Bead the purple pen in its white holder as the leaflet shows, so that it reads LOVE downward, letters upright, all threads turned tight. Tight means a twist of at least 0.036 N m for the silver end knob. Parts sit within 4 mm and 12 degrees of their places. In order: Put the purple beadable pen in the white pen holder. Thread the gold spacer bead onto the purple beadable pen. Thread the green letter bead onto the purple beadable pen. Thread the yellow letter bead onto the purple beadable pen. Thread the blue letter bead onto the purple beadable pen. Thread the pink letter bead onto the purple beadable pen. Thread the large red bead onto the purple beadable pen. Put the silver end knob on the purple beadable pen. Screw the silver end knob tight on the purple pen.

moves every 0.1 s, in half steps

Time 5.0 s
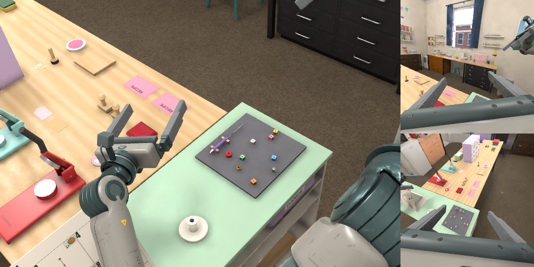C546 R553638490434573518543516589128e655631523 L461666431529507596593475474128e472700297

R502518498502496498500 L501508496495502505500
R501540494501490496500 L503520492485506510500
R499576492503482492500 L504538485474512520500
R499606490504476487500 L503552481463516527500
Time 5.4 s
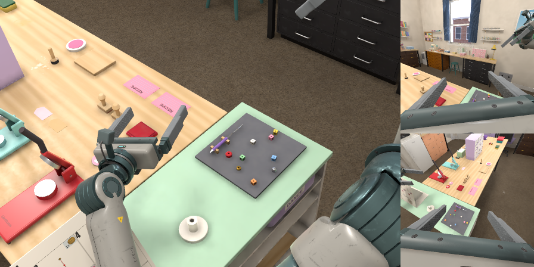C546 R552646489436575515538514592128e656634523 L461670430531517593594479472128e470697296

R498634488506470485500 L503566475454520533500
R498652486506464483500 L502574469447522538500
R498662484507462481500e527570492 L499580464443524540500
R498664484507460481473 L497580462443524542500
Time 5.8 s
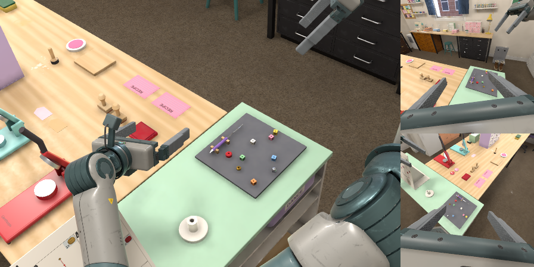C546 R551670488441581506520508598128e660645522 L461682426535549580593490465128e462686297

R500664484507462481500 L494580460443524540500
R500664484507462481460 L494580460443524540485
R500664486507462481473 L494578458441524543500
R500662486508462483472 L492576459441524543480
